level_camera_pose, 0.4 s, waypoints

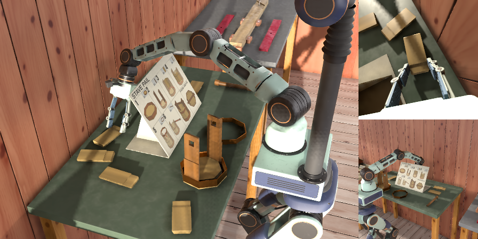R -285 1006 1427, -26 88 -39, -84 -1 54, 57. Base. Camera 1856, -2 57 82, 100 3 0
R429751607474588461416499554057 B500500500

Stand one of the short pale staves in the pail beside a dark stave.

R425738599479593468415499553048
